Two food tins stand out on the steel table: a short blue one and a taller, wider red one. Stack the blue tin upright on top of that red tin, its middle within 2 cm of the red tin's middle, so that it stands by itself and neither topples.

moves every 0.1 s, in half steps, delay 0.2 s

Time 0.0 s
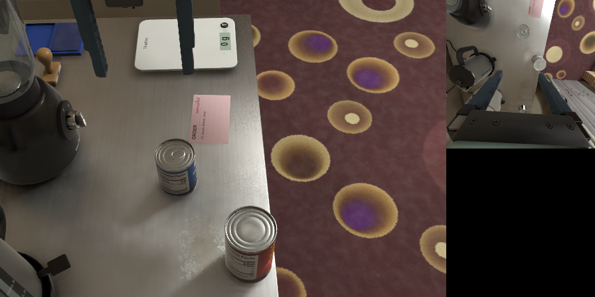C552 R477587347500600500600500503080e551536350

hold
R499518510497500500500
R499544527494500500500
R500566541490500499500
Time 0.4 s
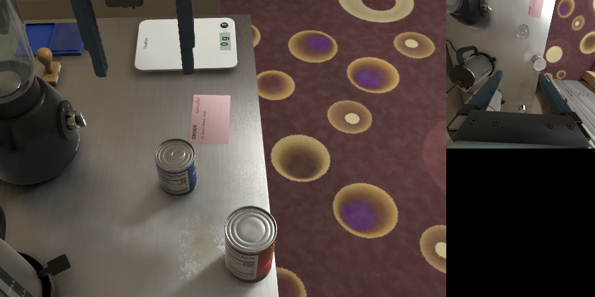C552 R477587348500600500600500503080e551536350

R499576551484500499500
R500582558480500501500
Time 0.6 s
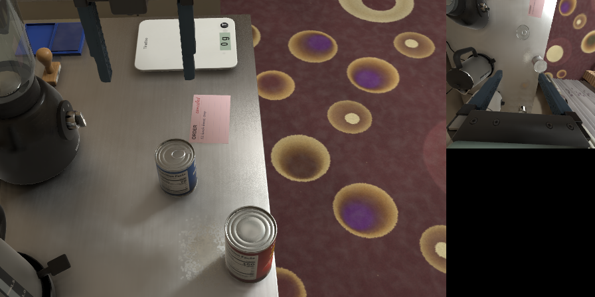C552 R477594351500600497600500503080e552537350

R500582561479500499500
R499582559479500499500
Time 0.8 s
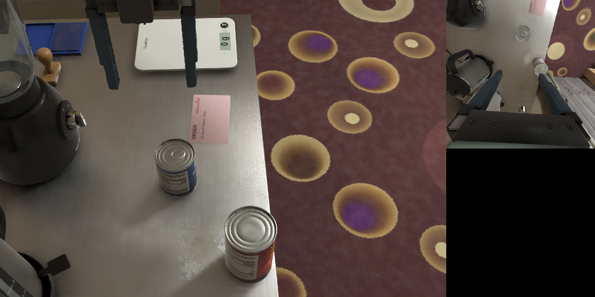C552 R477602357501599490600500503080e551538349

R498582558477500501500
R499582557477500501500
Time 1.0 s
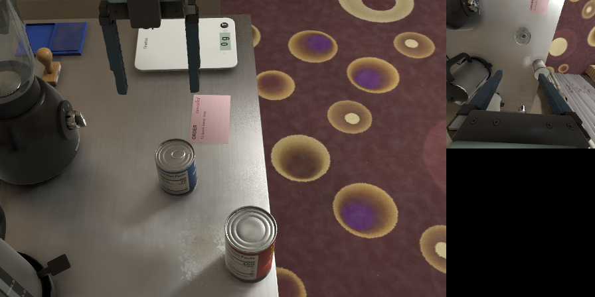C552 R477612364501598482600500503080e548540350

R500584555479500499500
R500586550482500499500
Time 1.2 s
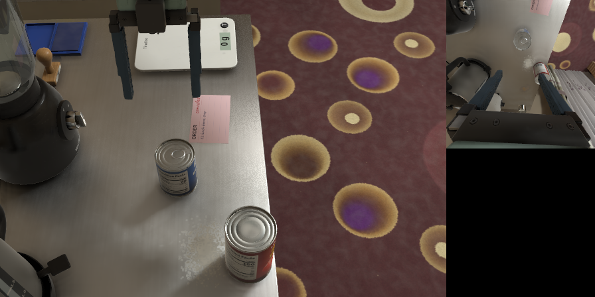C552 R477621370501596473600500503080e542541351

R498588542483500501500
R500584530489500500500
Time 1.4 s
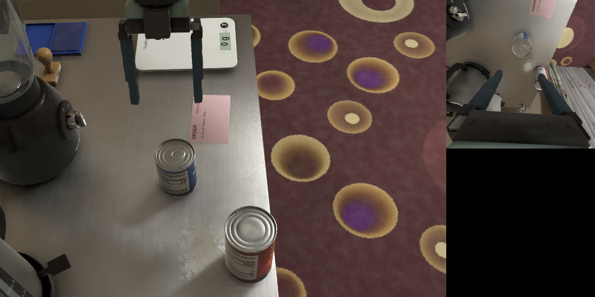C552 R477630376501594465600500503080e534544353

R501578517494500500500
R502564504497500500500
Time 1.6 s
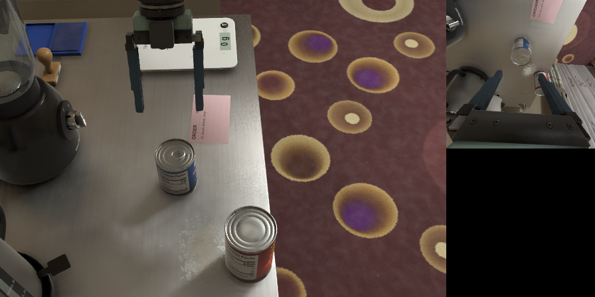C552 R477640380501591460600500503080e526550357

R500550494
R500530492
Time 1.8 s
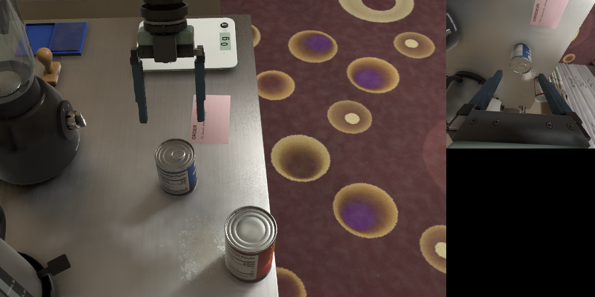C552 R477648382501591458600500503080e522555359

R500512494
hold
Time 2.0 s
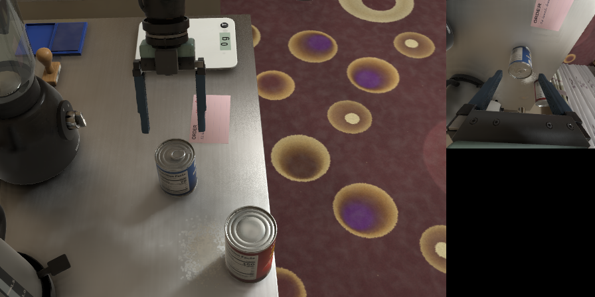C552 R477653381502590457600500503080e520559359

hold
R500502500
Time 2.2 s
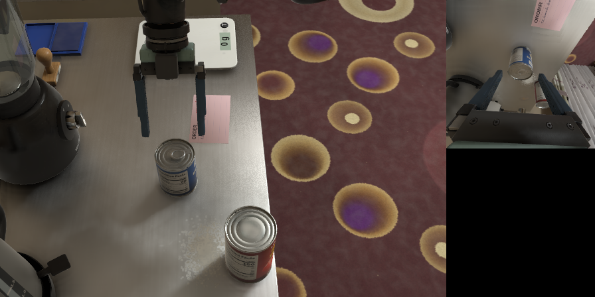C552 R477654380501591458600500503080e521559359

R501522490
R501544479
R499554475
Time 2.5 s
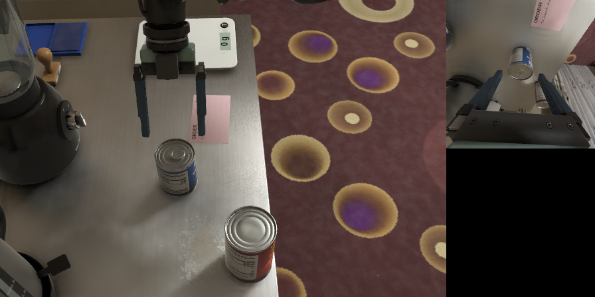C552 R477654380501591458600500503080e521559359

R501554476
R501548479
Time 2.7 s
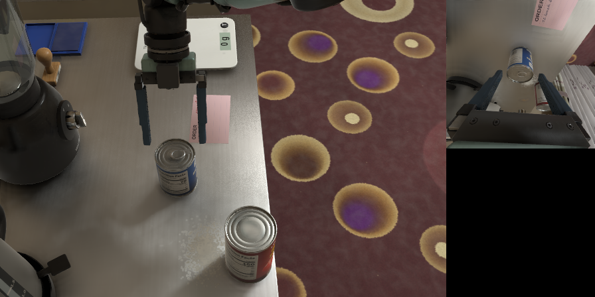C552 R477659378501591458600500503080e521562359

R501540482
R501532484
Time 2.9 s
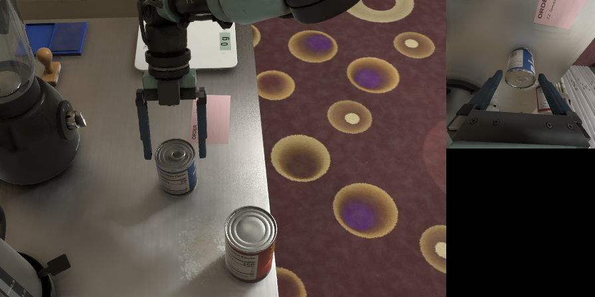C552 R477665375502591458600500503080e521565359

R501524487
hold
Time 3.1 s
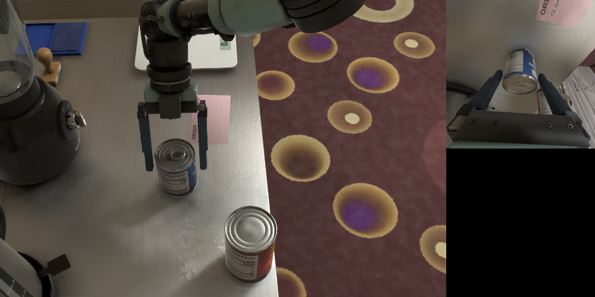C552 R477670373502591458600500503080e522568359

R499502499
hold
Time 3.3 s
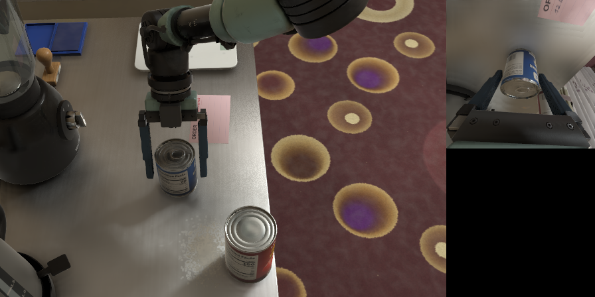C552 R477672372501591458600500503080e522570359

hold
R500500500500500500460
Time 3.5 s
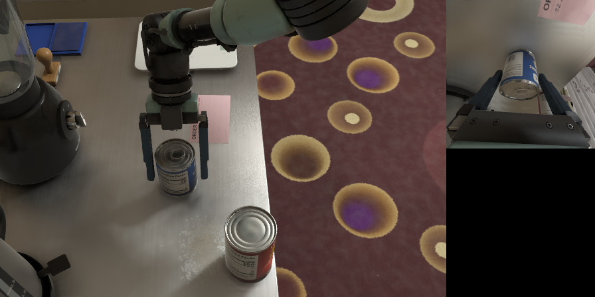C552 R477673372501591458600500503080e522570359

R500500500500500500460
R500500500500500500460
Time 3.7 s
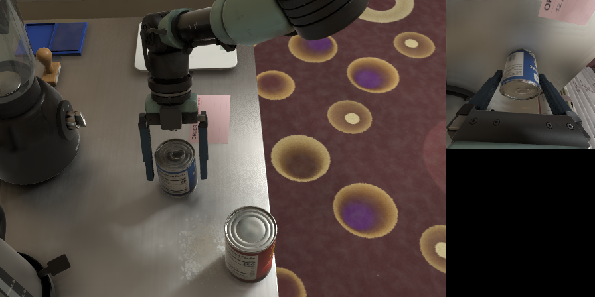C552 R477673372501591458600500503080e522570359

R500500500500500500490
R500500500500500500490
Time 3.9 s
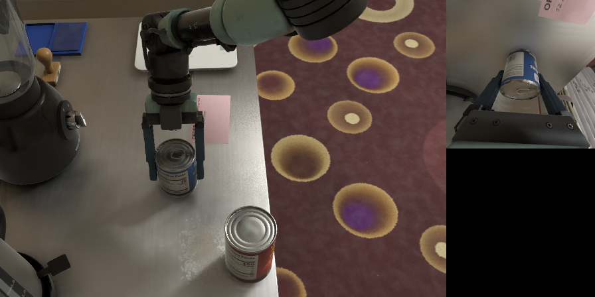C552 R477673372501591458600500503068e522570359

R500500500500500500490
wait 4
R500474500
R501446499
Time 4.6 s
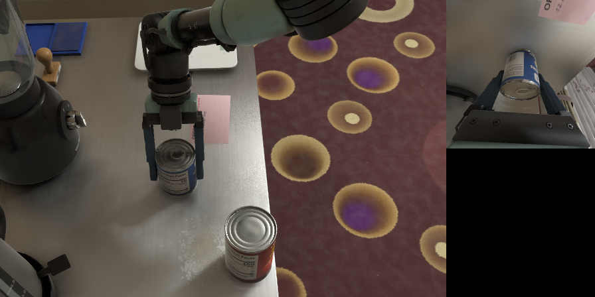C552 R477673372501591458600500503068e522570359

R505418494
R511402488
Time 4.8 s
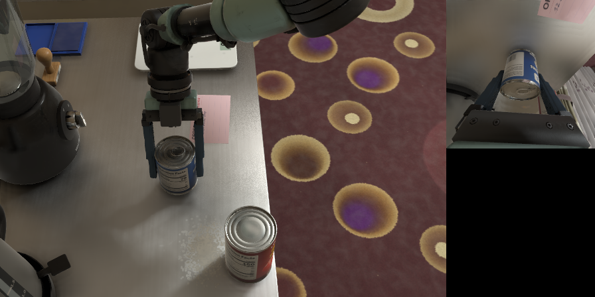C552 R477669372501591458600500503068e522569359

R520400475e546434475
R530408459
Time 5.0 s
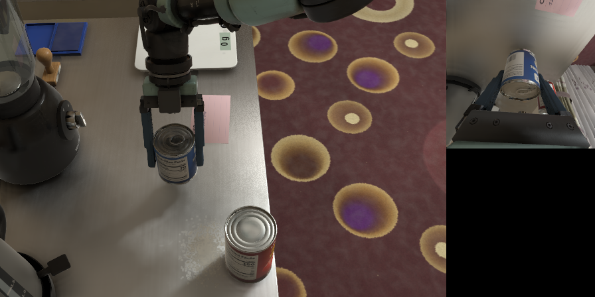C552 R478659371501591458600500503068e524563357

R542422444
R552436433
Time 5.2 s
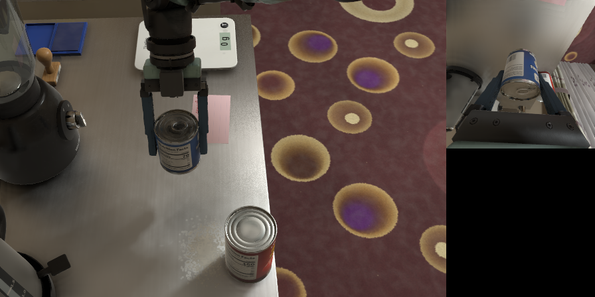C552 R480649368501591458600500503068e529555354

R559452426
R561464420500498500500
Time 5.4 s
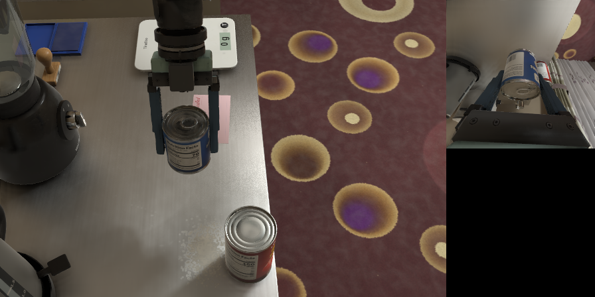C552 R485641361501591458600500503068e537548351

R563478419
R561490420e592494493
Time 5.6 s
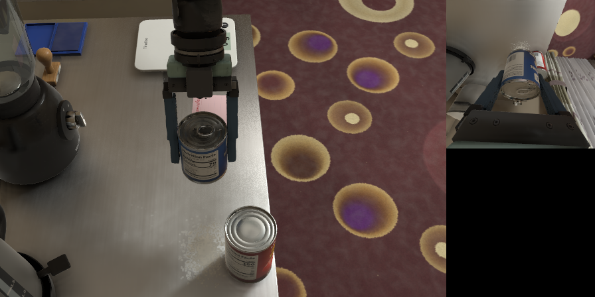C552 R492636352501591458600500503068e547543349

R556504432e580518493
R544514445e555520497
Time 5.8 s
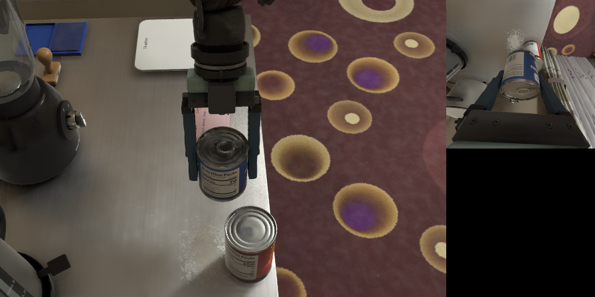C552 R499634343501591458600500504068e557539348

R526526467
R511530486
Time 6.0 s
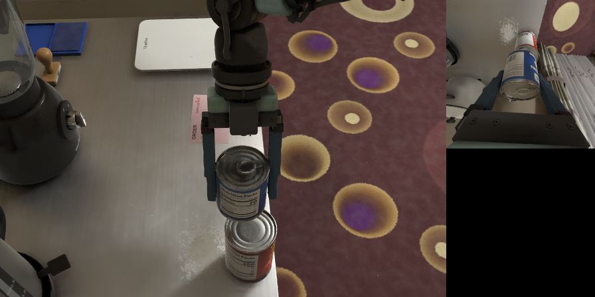C552 R505635336501591458600500504068e567541348

R503518497
R500504500
